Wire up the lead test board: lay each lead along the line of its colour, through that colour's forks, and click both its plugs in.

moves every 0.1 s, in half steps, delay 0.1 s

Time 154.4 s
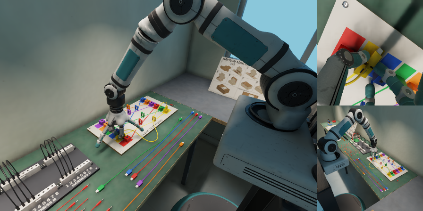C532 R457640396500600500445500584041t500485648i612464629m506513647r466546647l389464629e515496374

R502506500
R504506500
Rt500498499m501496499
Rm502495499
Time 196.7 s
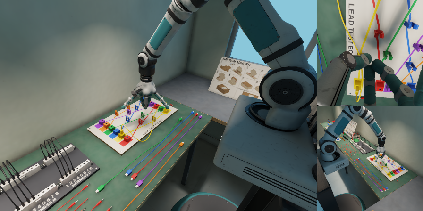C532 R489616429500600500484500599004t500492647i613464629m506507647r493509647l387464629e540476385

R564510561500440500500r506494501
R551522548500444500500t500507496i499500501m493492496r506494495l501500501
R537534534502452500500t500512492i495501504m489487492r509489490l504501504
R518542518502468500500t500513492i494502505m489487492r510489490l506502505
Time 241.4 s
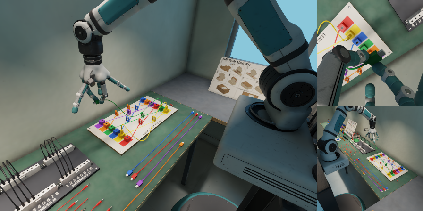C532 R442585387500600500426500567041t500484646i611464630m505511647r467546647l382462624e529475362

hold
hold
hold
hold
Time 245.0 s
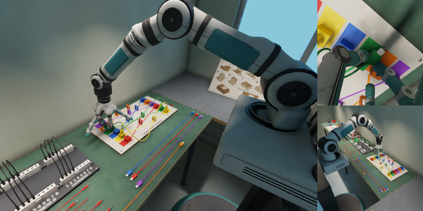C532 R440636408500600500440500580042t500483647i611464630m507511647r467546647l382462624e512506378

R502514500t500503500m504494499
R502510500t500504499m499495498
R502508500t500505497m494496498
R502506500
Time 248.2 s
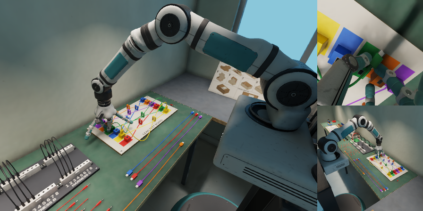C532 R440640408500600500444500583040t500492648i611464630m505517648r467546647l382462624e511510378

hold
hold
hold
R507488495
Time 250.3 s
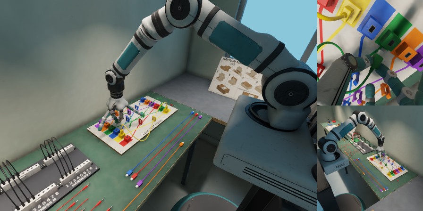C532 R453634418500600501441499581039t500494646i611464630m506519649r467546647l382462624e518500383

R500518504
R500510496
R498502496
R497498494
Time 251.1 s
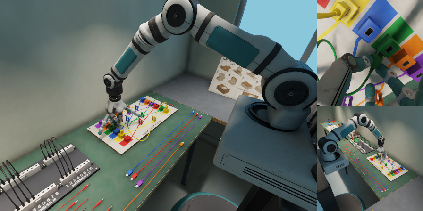C532 R450638417500600501435500576039t500494646i611464630m506519649r467546647l382462624e516504383

R493486487
R493490487
R493492487
R493494489
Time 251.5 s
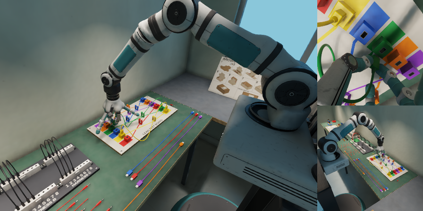C532 R449635415500600501435499576039t500494645i611464630m505520649r467546647l382462624e515503382

R497496492
hold
R502496500
R506478505500508502500
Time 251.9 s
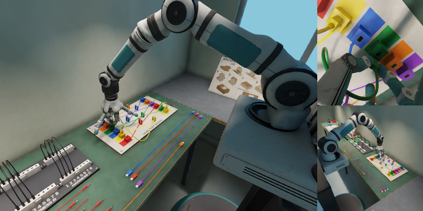C532 R447635413500600501435499576039t500495645i611464630m504520649r467546647l382462624e515502381

R507462509500518502500
R507466507502540502500
R506482505504560502500
R504488500504568502500
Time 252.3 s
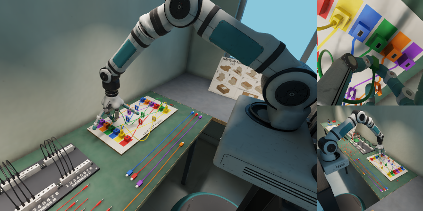C532 R448629414499600502448498585039t500494645i611464630m505520649r467546647l382462624e517498380

R502490500504570502500
R502488500506570503500
R502488500506570503500
R500490500506570503500
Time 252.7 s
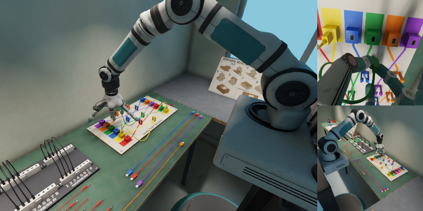C532 R448627414499600506498494600039t500494645i611464630m505520649r467546647l382462624e518496379

R496494498506572501500
R494496497506570499500
R492498497504568498500
R494498499504558500500
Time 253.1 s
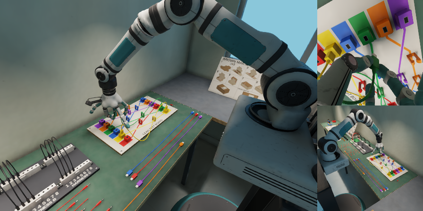C532 R447626414503599510549490587039t500494645i611464630m505520649r467546647l382462624e516497377

R496498500504544500500
R498498500502526500500
hold
R502498500
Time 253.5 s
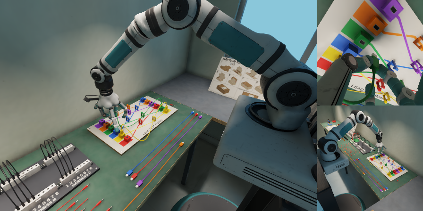C532 R446626414507599510575488565039t500494645i611464630m505520649r467546647l382462624e515500377

hold
R500498498498498500500
R493508485494496495500
R489520475491492491500
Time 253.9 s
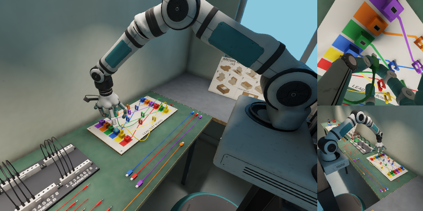C532 R445626413508599509575488565039t500494645i611464630m505520649r467546647l382462624e515500377

R490528477493494491500
R495526489496496496500
R500516496
R504504500498500500500
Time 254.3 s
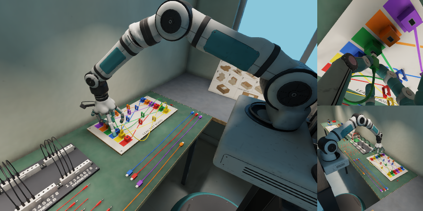C532 R443632409513599506571487569039t500494645i611464630m505520649r467546647l382462624e511507376

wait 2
R502498500
hold
R502500500
R502502502
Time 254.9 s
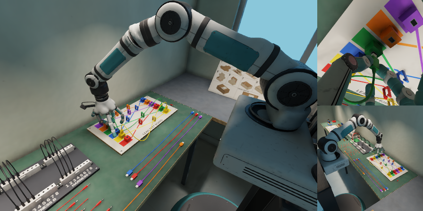C532 R443633409513599505571487569039t500494645i611464630m505520649r467546647l382462624e511508376

R502504502
R502502500
hold
R502500500
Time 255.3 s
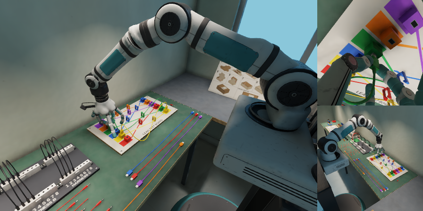C532 R443634409513599505571487569039t500494645i611464630m505520649r467546647l382462624e510509377

hold
hold
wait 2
R504502500
R504504500
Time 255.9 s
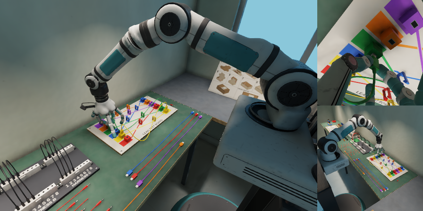C532 R443634409513599505571487569039t500495645i611464630m505520649r467546647l382462624e510509376

R504504500
R504506500
R504508500
hold
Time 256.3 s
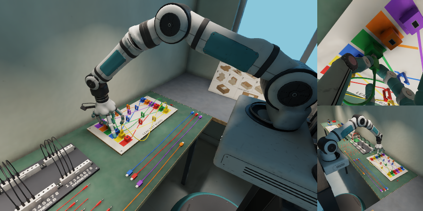C532 R443634409513599505571487569039t500495645i611464630m504521649r467546647l382462624e510509377

hold
R504506500
hold
hold
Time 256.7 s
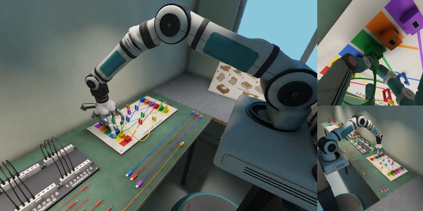C532 R443635409513599505571487569039t500496644i611464630m504521649r467546647l382462624e510510377

R502506500
hold
hold
R502508498
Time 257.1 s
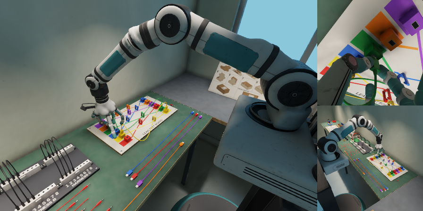C532 R443635409513599505571487569039t500496644i611464630m504521649r467546647l382462624e510510377

hold
R504508500
R504508500
hold
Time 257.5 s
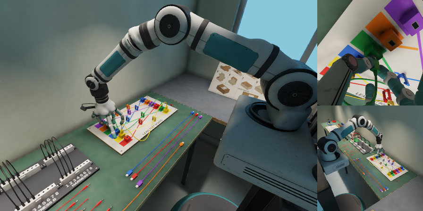C532 R443635409513599505571487569039t500497644i611464630m504522649r467546647l382462624e510510377

hold
R502508498
hold
R502510498
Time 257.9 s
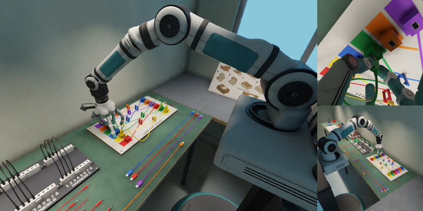C532 R443635409513599505571487569039t500497643i611464630m504522649r467546647l382462624e510510377

R502510498
hold
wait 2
R500508496
hold
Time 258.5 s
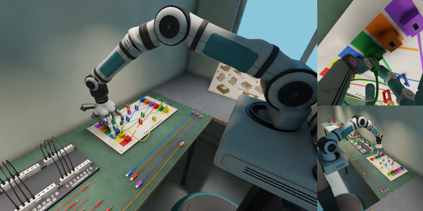C532 R443635409513599505571487569039t500498643i611464630m504523649r467546647l382462624e510511377

hold
hold
hold
R500508496
hold
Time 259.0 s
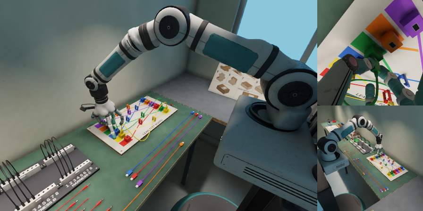C532 R443635409513599505571487569039t500498643i611464630m504523649r467546647l382462624e510511376

hold
hold
R500508496
hold
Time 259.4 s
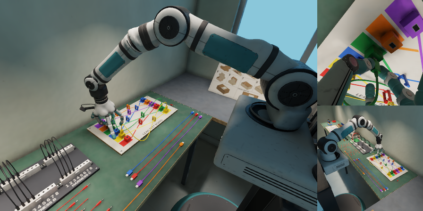C532 R442635409513599506571487569039t500499643i611464630m504524649r467546647l382462624e510511376

R501510494
R503512494
Rt500485506
R502510496t500480508
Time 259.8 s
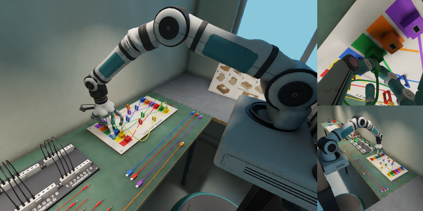C532 R442636409513599506571487569039t500499642i611464630m504524649r467546647l382462624e509511376

Rt500479508
Rt500486504
Rt500499500
Rt500515494
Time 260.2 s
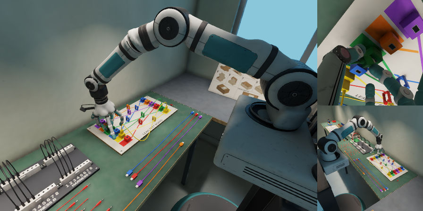C532 R442636409513599506571487569046t500474652i611464630m500510643r467546647l382462624e509512376

Rt500521492m500492497l501500500
Rt500524490
Rt500523489l499500499
Rt500523487l496499496
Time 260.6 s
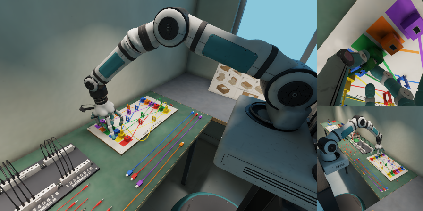C532 R442636409513599506571487569041t500487648i611464630m499516645r467546647l386463627e509512376

Rt500523486
Rt500520487l499500498
Rt500514490
hold
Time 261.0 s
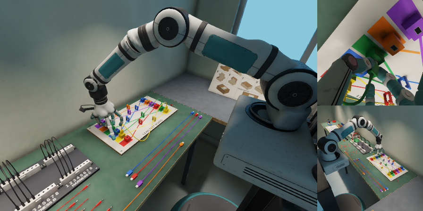C532 R442636409513599505571487569039t500497643i611464630m500523648r467546647l383462625e509512376

hold
hold
hold
hold
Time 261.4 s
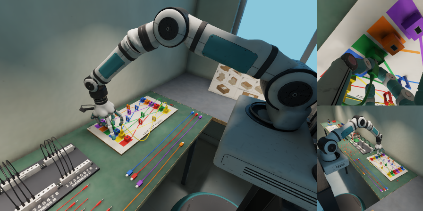C532 R442636409513599505571487569039t500498642i611464630m500524648r467546647l387463628e509512376

hold
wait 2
R504502500
R506502501
R506500503
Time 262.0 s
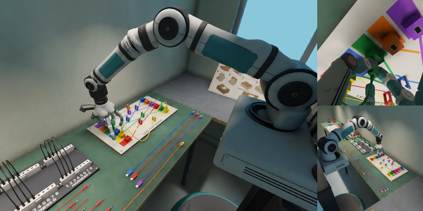C532 R442636409513599505571487569039t500498642i611464630m501524648r467546647l387464628e509512376

R506498503
R508498503
R506496503
hold
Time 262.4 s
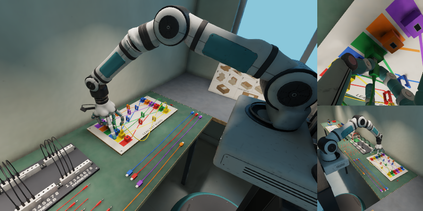C532 R443636409513599505571487569039t500499641i611464630m503524649r467546647l387464628e510511377

R504498502
hold
hold
R500500500501500494500
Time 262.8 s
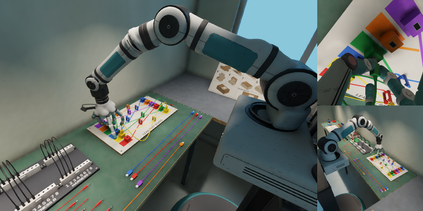C532 R443636409513599505571487569038t500499641i611464630m504524650r467546647l387464628e510511377

R498500500503500488500
R498502500503500486500
R498500500503500486500
R498500500502500484500
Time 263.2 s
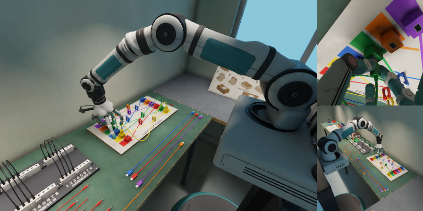C532 R443636409521597507570480568038t500500641i611464630m504524650r467546647l387464628e508515376

R498502500502500484500
R498502500503500486500
R498500500503500486500
R500500500
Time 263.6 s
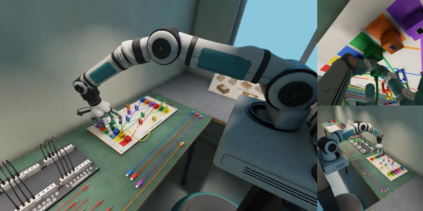C532 R442636409532594508567471568038t500500641i611464630m504524650r467546647l387464628e506525375

R502502500
R504502498
hold
R502502500
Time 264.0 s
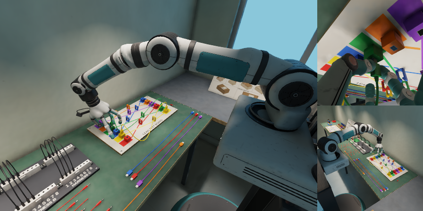C532 R442637409535593509567469568039t500500640i611464630m504524650r467546647l387464628e505528375

hold
hold
R502502498
R500502496
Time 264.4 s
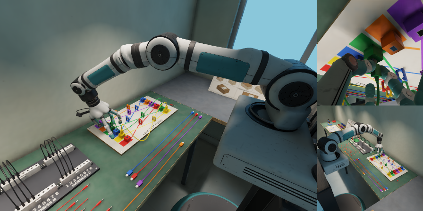C532 R442637409535593509567469568039t500501640i611464630m504524650r467546647l387464628e505529374

hold
R502502498
R502504498
hold
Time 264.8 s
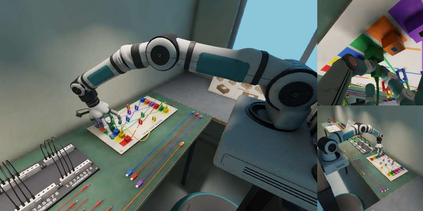C532 R442637409535593509567469568040t500501640i611464630m504525650r467546647l387464628e505529374

R502504498
hold
hold
R502502498504500496500
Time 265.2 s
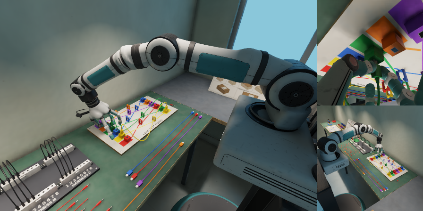C532 R442637409535593509567469568041t500502639i611464630m504525650r467546647l387464628e505530374

R500502498509500495500
R500504498511500493500
R500504496509500493500
R502504496506500497500
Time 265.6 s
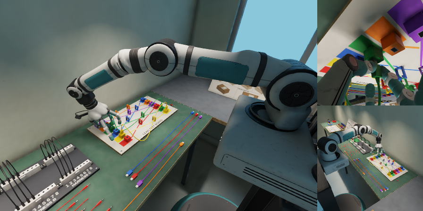C532 R441638409539591515565461565041t500502639i611464630m504526650r467546647l387464628e504533373

R502506498502500500500
R504506498
R504506498
hold
